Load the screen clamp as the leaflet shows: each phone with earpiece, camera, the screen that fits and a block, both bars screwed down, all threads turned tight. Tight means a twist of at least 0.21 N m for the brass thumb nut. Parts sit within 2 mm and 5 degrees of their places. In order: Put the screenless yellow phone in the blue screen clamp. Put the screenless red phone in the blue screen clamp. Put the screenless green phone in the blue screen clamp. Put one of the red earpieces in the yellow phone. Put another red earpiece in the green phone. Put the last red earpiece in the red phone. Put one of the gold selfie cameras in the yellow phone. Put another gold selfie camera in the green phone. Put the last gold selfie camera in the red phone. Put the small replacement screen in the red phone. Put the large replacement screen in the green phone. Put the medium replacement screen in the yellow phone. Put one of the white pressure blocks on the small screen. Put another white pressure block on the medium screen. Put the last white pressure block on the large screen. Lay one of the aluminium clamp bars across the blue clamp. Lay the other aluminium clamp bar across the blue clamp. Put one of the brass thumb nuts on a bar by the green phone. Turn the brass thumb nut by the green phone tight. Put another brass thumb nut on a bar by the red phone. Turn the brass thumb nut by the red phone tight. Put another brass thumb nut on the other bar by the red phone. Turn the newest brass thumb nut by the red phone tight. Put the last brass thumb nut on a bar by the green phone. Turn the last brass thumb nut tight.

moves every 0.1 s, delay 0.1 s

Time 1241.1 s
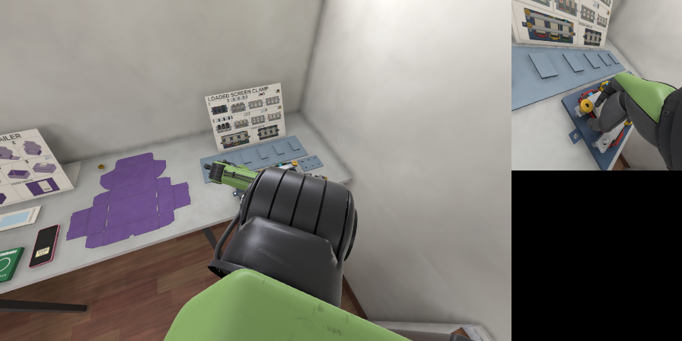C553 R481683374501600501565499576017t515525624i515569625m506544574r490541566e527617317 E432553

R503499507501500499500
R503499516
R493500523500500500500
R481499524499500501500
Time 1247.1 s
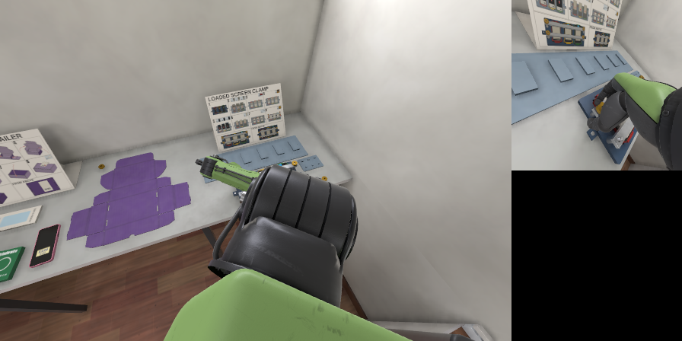C553 R472682376496600499564503577019t516525624i518574626m506544574r490541566e520618318 E432553

R525501494502501497500i498487499
R515498509503500498500
R506500519502500498500i500499500
R492502525500501499500
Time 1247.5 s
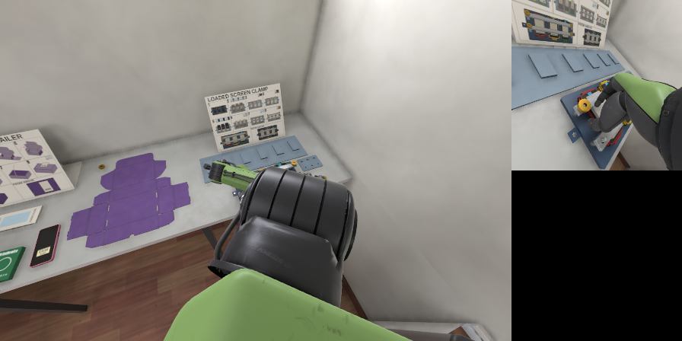C552 R481683375501600502565498576017t515524624i515568626m506544574r490541566e526617319 E432553

R482501525498501501500
R477498518498500503500t506503500
R479498511499500503500t512509500
R482500499498500503500t509511500
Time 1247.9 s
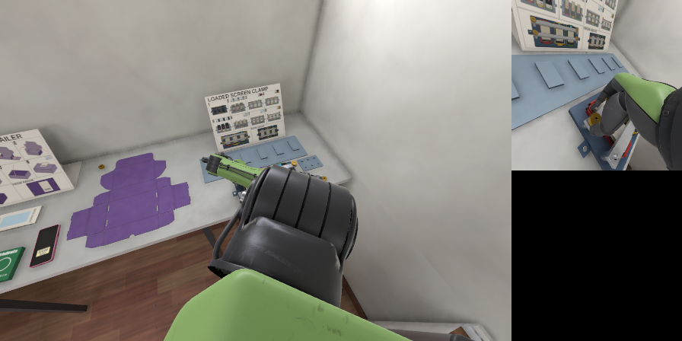C552 R476683383500600500565500576025t510517625i516569625m506544574r490541566e518616321 E432553

R485501487498500503500t502503500
R493499480t499500500
R503499479500500500500t497498500
R515500479501500498500
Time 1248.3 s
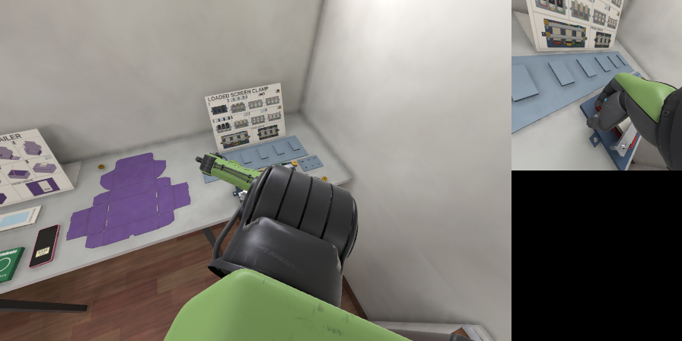C553 R470683379496600498565504576016t517526624i516569625m506544574r490541566e516617319 E432553

R524501481501500497500i499500500
R529502486501501496500i497495499
R524501494502501497500i498489498
R512498501
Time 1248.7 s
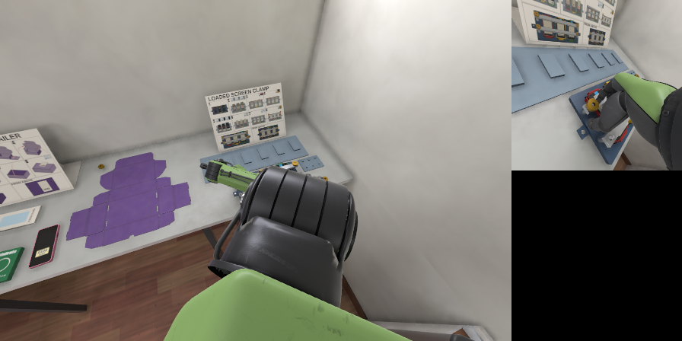C553 R478683372499600500565501576019t515524624i515573626m506544574r490541566e525618315 E432553

Ri500499500
hold
Ri500501500
R501499501
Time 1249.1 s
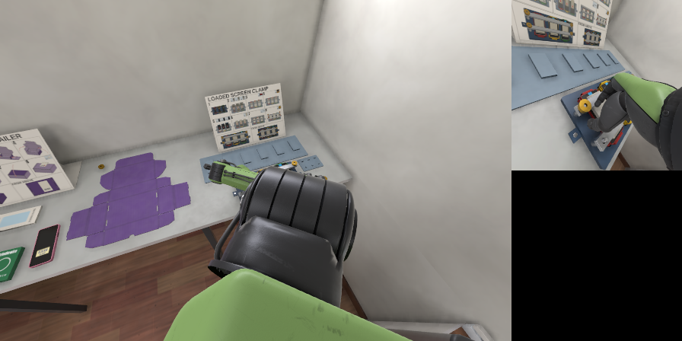C553 R481683373501600501565499576017t515524624i515569625m506544574r490541566e527617317 E432553

R503499507501500500500
R503500516501500499500
R493500523500500500500
R481500525498500501500
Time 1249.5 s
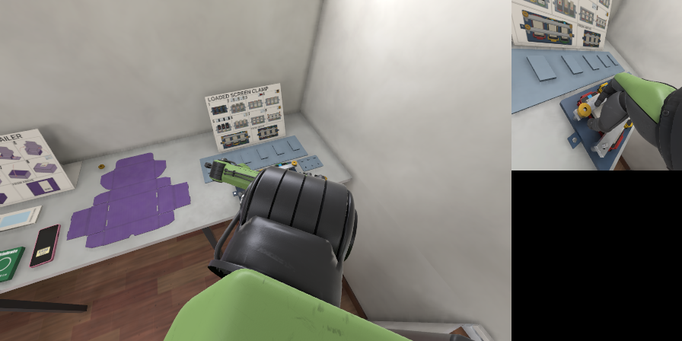C553 R482683377501600502565497576017t515524624i515569625m506544574r490541566e526616319 E432553

R476499519498500503500t505503500
R478499510499500503500t512509500
R482500497499500503500t510511499
R486500483498500503500t502503500
